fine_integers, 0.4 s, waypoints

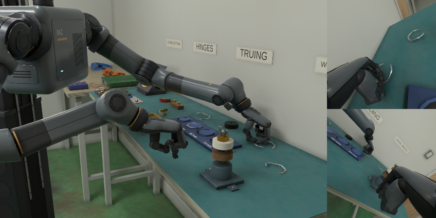R 480 -157 80, 31 5 -95, 86 41 31, 0, tips 23 44 81, 24 48 124, 6 44 75, -13 40 67. L 739 162 -2, 1 -1 -100, -98 21 -1, 0, tips 17 -37 106, 24 -51 108, 6 -44 69, -13 -41 61. Camera 583 -931 433, -16 95 -27, 99 17 -1
47975,-15687,7979,15600,24272,3168,0,2324,4391,8065,2351,4752,12396,560,4377,7513,-1308,4003,6669,73866,16225,-171,-19754,24340,-189,0,1690,-3748,10640,2431,-5118,10842,560,-4433,6853,-1326,-4065,6089

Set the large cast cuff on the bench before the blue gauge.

48004,-15664,7970,15598,24274,3163,0,2352,4401,7987,2374,4720,12383,560,4376,7502,-1301,4053,6630,73720,16376,619,-19783,24336,-99,33,1843,-3929,10546,2431,-4727,10654,560,-4430,6888,-1321,-4139,6057
